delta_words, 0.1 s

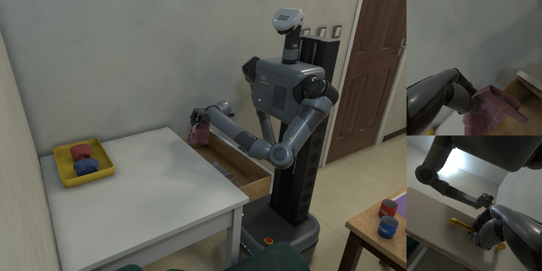R 202 782 1286, -67 18 -72, -17 -98 -9, 0, tips 17 45 121, 24 54 124, 6 47 123, -13 47 120. L -25 629 1354, -38 90 22, 46 39 -80, 0, tips 17 -37 125, 24 -53 126, 6 -52 126, -13 -47 121. Base. Camera 1477, 0 46 89, 100 0 0

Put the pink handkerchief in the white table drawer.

R right 1 up 2 tipaway 0t504525487i499484492m500494497r500499499 L left 11 down 11 away 19 tipaway 0t502477491i499515494m500507497r500500500 B500500500
